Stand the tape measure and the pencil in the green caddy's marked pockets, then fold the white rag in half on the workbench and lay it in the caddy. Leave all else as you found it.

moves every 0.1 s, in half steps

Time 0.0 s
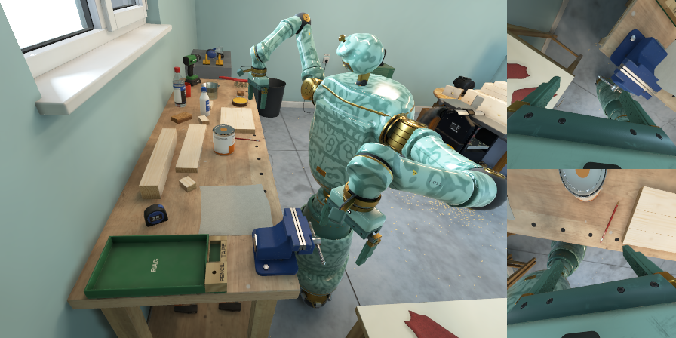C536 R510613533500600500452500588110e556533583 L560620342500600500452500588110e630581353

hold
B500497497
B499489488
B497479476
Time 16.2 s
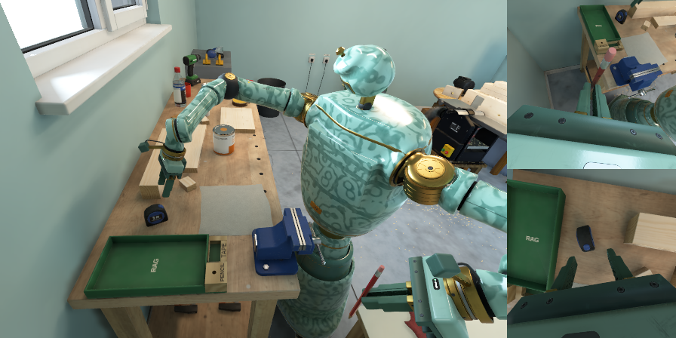C536 R435642404470594484453500588056e481577478 L557608303434570527538500592006e661583309

hold
hold
hold
hold
R500502500
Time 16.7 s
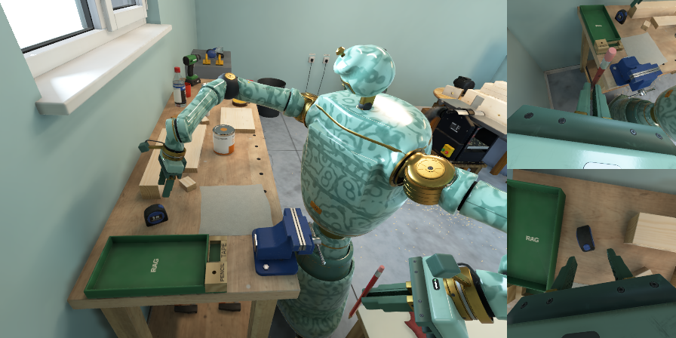C536 R435642404470594484453500588056e481577478 L557608303434570527538500592006e661583309

hold
hold
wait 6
R501498501
R499492507500500503500
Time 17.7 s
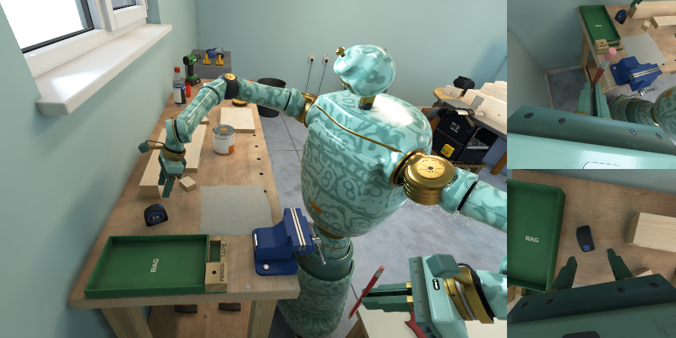C536 R435642404470594484453500588056e481577478 L557608303434570527538500592006e661583309

R492482517502500504500
R487470532503502506500e506474522
R482458546503502508500e510464528
R481448559506504511500e514458538
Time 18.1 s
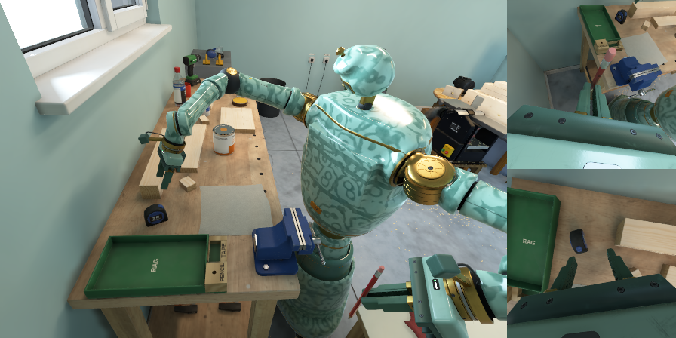C536 R432636410466593485453497588056e483572482 L557608303434570527538500592006e661583309

R480442571506504511500e519454547
R482436581505506513500e525450556
R488434592506508514500e531452564
R494434601506508511500e538454571
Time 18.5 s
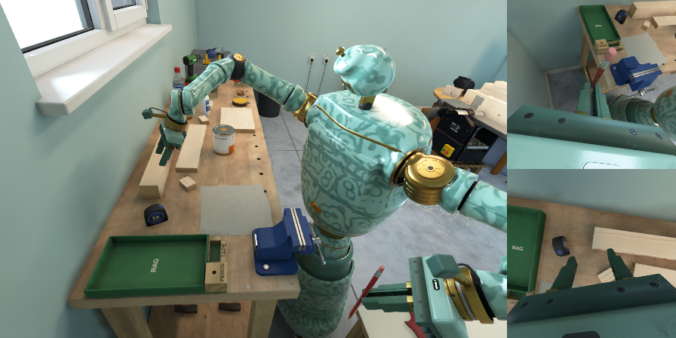C536 R428623428456589491458489590056e488562495 L557608303434570527538500592006e661583309

R501436605505508510500e544458576
R512444607502508507500e551464580
R524454607500510503500e554476583
R533466599499508501500e557488583
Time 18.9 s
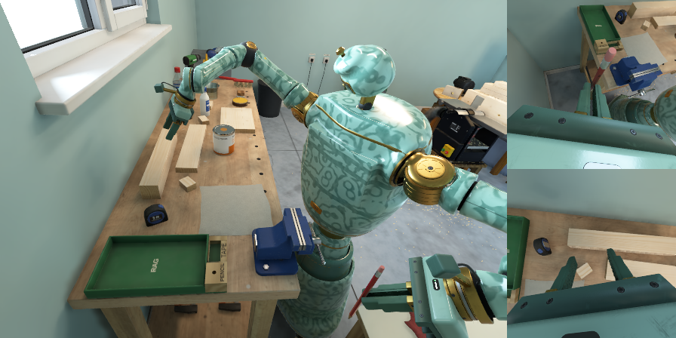C536 R431611450451587494464486592056e498555512 L557608303434570527538500592006e661583309

R543478586494506500500e558500581
R551492572491504497500e555514579
R557502553490500496500e551524572
R561510535488496495500e545532563
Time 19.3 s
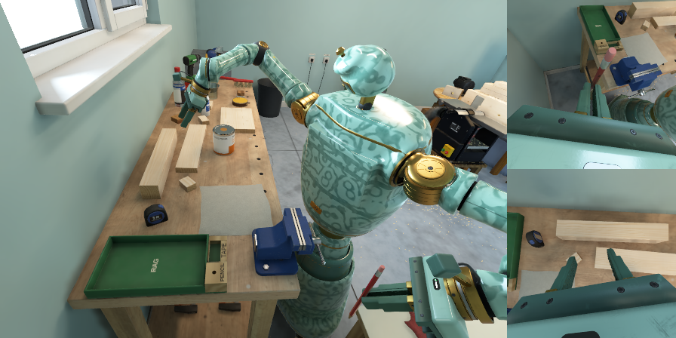C536 R441609465451586489466492594056e510558530 L557608303434570527538500592006e661583309

R563514518487494493500e537540554
R562518501486490492500e530544544
R562520486486486492500e521548536
R560516477486484495500e515548528
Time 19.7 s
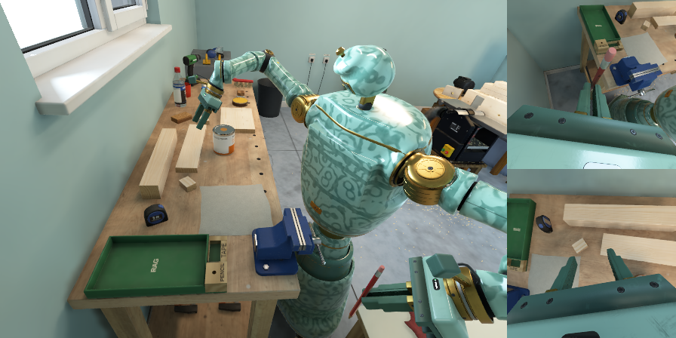C536 R454612466456586476459504591056e517568540 L557608303434570527538500592006e661583309

R557514471487484496500e509542519
R553512467489484498500e503542514
R547508467490484496500e497540509
R540506469491486497500e496532504
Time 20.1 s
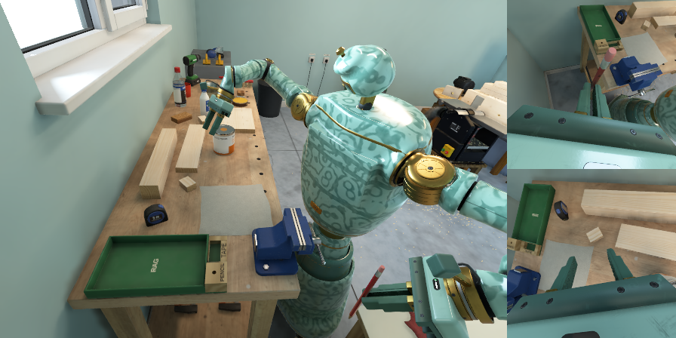C536 R465615459461584463448513585056e518577544 L557608303434570527538500592006e661583309

R532504475493488499500e496524502
R525502482496490499500e496520502
R515500490
R507500496499498499500
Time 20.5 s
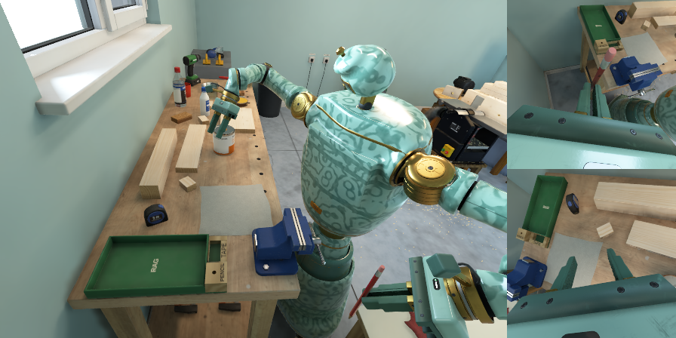C536 R470615455464583458443516581056e517582544 L557608303434570527538500592006e661583309

hold
hold
hold
R497500500
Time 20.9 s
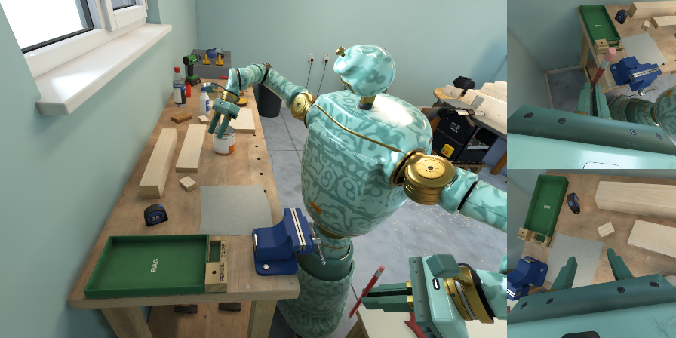C536 R471616455465583458443516580056e517582544 L557608303434570527538500592006e661583309

R489504500496502499500e496516499
R475510501491508495500e490528496
R460516499487512491500e477544492
R449526491485514486500
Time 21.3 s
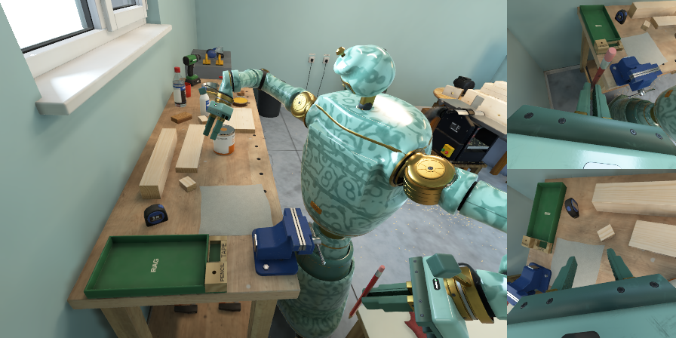C536 R464618455466582454449525582056e515588544 L557608303434570527538500592006e661583309

R440538480485514484500e456572468
R438552464487514479500e447574454
R438560443489510479500e438568437
R445568421496504480500e429564415
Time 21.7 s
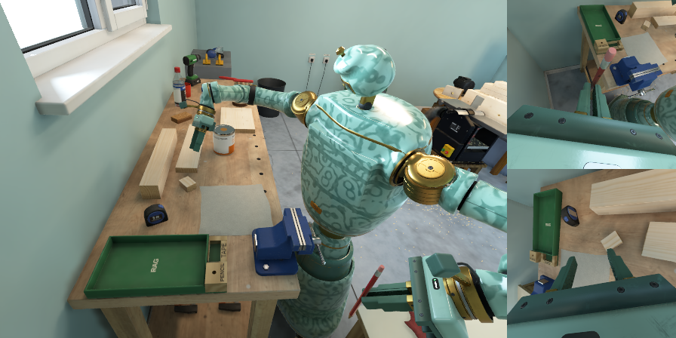C536 R451630445475582449460540583056e504603534 L557608303434570527538500592006e661583309

R455568401505500483500e426546398
R465560388514496488500e425524384
R470548385521494495500e432500377
R476536390526492502500e442482375
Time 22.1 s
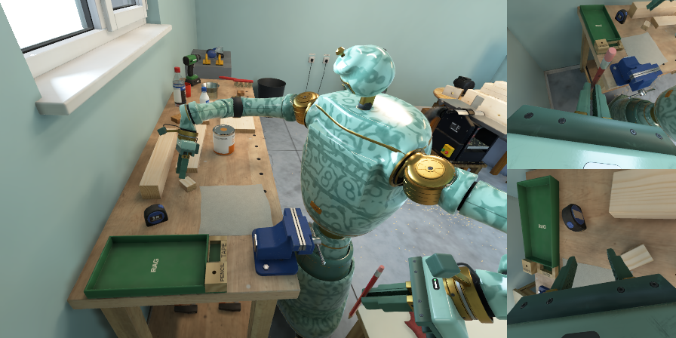C536 R443642421485589458460533586056e488609510 L557608303434570527538500592006e661583309

R478520403529492510500e453466380
R477504419529494516500e466458389
R477490437529496519500e478454403
R478484453525498520500e489456424
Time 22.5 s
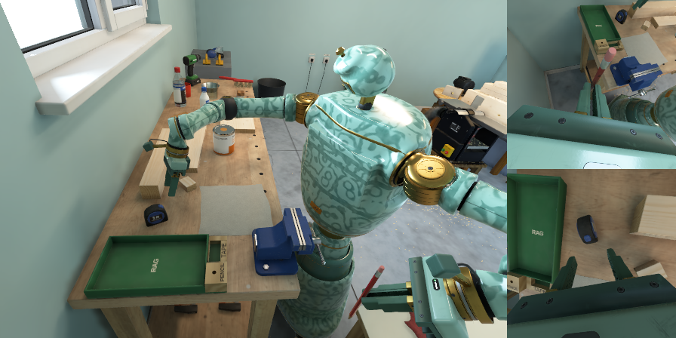C536 R438643405477594477454510588056e481601486 L557608303434570527538500592006e661583309

R480484468519500518500e495464444
R487486482512500511500e499474466
R494492495506500505500
R499496499
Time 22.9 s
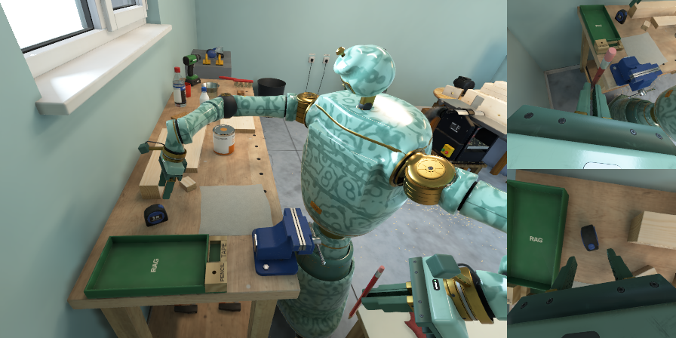C536 R436641402470594485454500589056e480595477 L557608303434570527538500592006e661583309

hold
hold
R500502500
R491512497499498501500
R483524492499496501500
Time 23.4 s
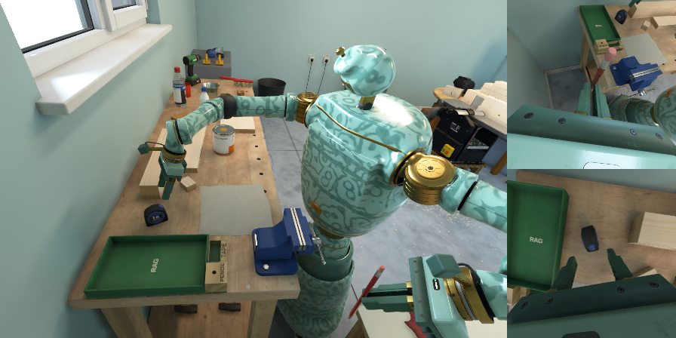C536 R435642401469594484454500589056e480596476 L557608303434570527538500592006e661583309

R476538488500496500500
R471548484500496500500
R475548485
R480544489499498501500
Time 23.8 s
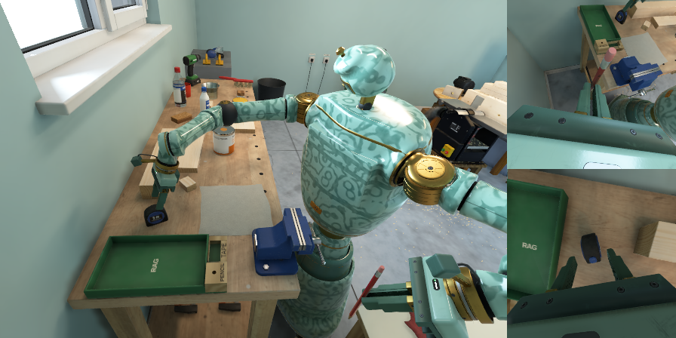C536 R429651398470594483451500587056e481601471 L557608303434570527538500592006e661583309

R483542492499498501500
R486540492
R488534495
R491526495
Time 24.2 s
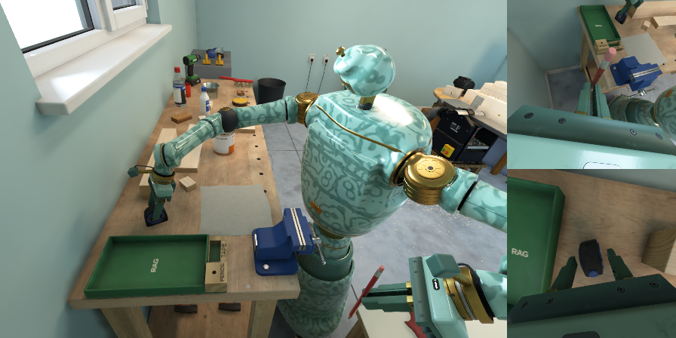C536 R426660396470594483450500587056e482606467 L557608303434570527538500592006e661583309

R496516499
hold
hold
R500498500
hold
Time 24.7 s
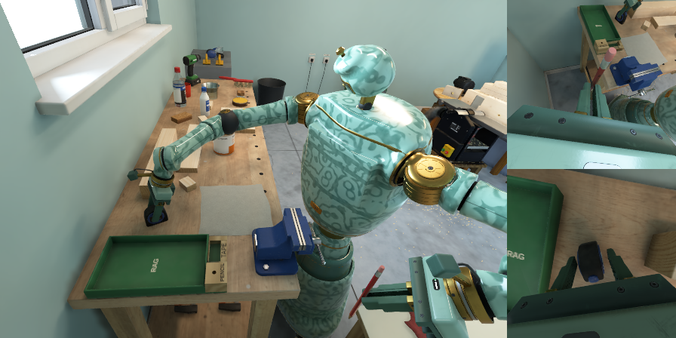C536 R425662396470594483451500587056e482607466 L557608303434570527538500592006e661583309

R500498500500500500460
R501498501500500500460
R501498501500500500460
R500498500500500500490
